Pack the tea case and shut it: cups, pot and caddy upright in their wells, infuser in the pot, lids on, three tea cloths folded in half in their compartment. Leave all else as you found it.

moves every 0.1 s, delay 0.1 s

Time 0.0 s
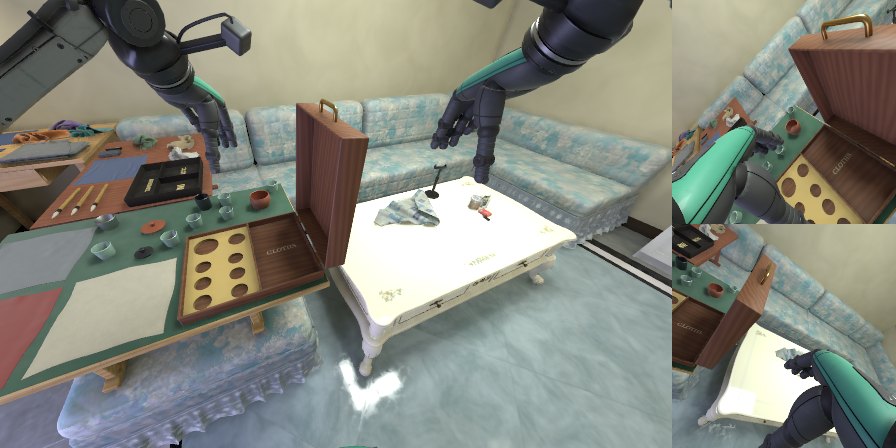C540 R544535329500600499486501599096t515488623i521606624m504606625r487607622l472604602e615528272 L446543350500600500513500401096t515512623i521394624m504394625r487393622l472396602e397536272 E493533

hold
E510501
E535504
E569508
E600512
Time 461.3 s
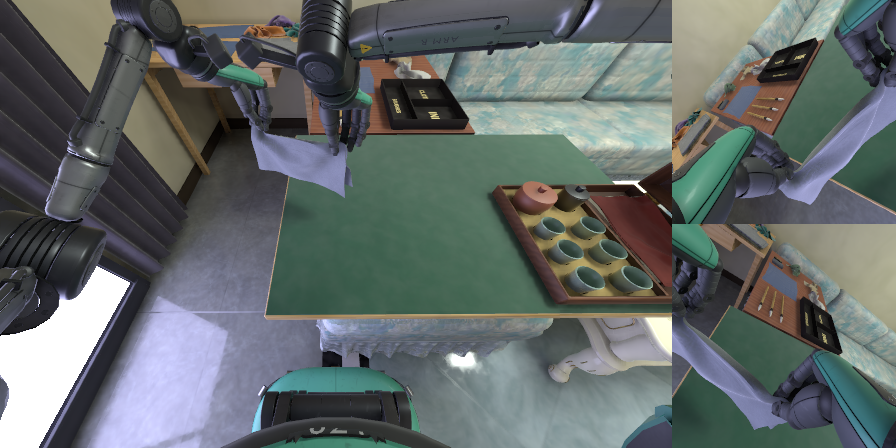C554 R497566343500600500529500596000t514537625i520551626m504549627r487547622l472549610e571507291 L455567363500600500440500420000t516451624i521443625m504445625r487450622l472447610e409561280 E500542

R478493475499510500500 L487493490500511500500
R478492476500510500500 L488493489500510500500
R478492476500510500500 L488492489500510500500
R478493476499511500500 L488492489499510500500
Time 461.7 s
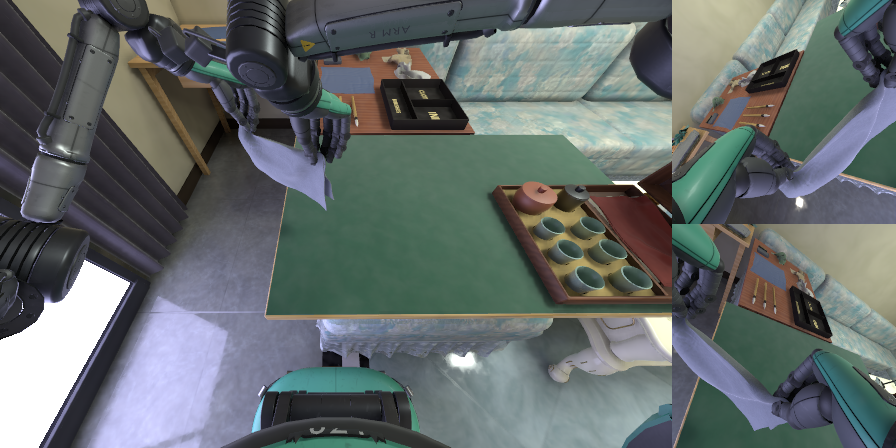C554 R488564332500600500543500590000t514537625i520551626m504549627r487547622l472549610e561505291 L450564359500600501429500430000t516451624i521443625m504445625r487450622l472447610e405560278 E500542

R477493476499511500500 L488492489499510500500
R477493477500510500500 L489493488500511500500
R477493477500510500500e469491493 L489493488500511500500
R477493477500510500500e469490491 L490493488500510500500
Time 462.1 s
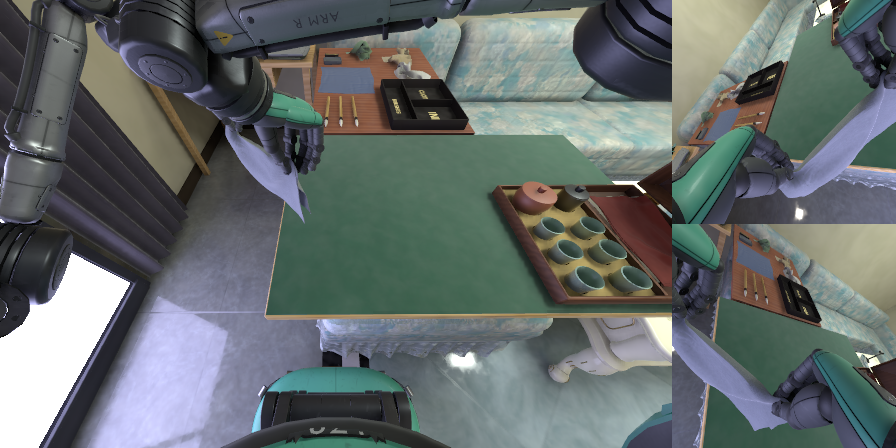C554 R479561323500600500555500583000t515537625i520551626m504549627r487547622l472549610e549503291 L445561354500600500420500440000t516451624i521443625m504444625r487450622l472447610e402559276 E500542

R477493477500510500500 L490493488500510500500
R477492478499510500500 L490492488500510500500
R481494482499508500500 L492495490499508500500
R487496487500506500500 L494496493499506500500
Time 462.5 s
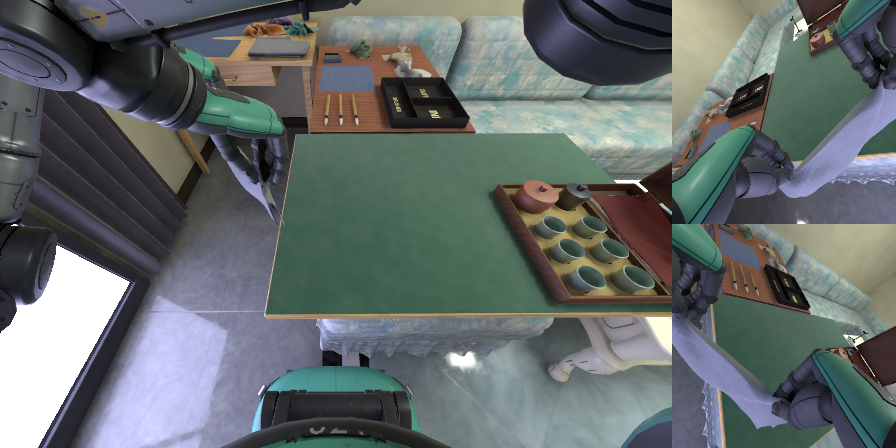C554 R468557312500600500569500573000t515537625i520551626m504549627r487547622l472549610e536500287 L441557348500600501411500455000t516451624i521443625m504444625r487450622l472447610e400558275 E500542

R494498493
R498499498 L500499499
hold
hold
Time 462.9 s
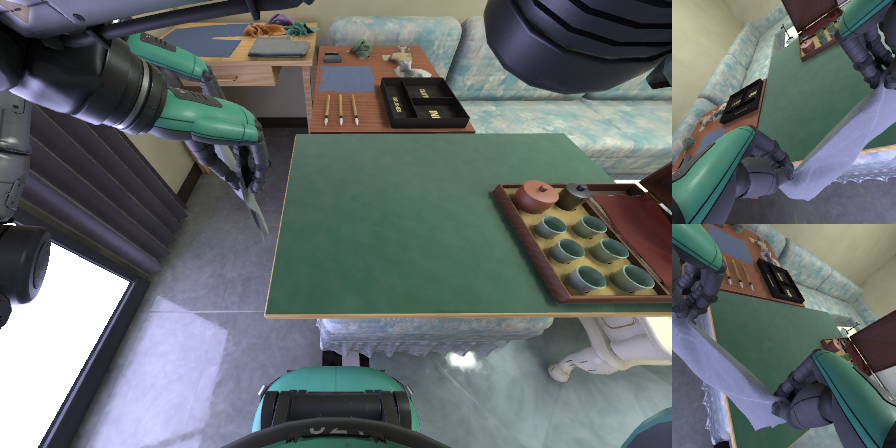C554 R465556308500600500573500569000t515537625i520551626m504549627r487547622l472549610e531500285 L439556347500600500408500460000t516451624i521443625m504444626r487450622l472447610e400557275 E500542

hold
hold
hold
hold
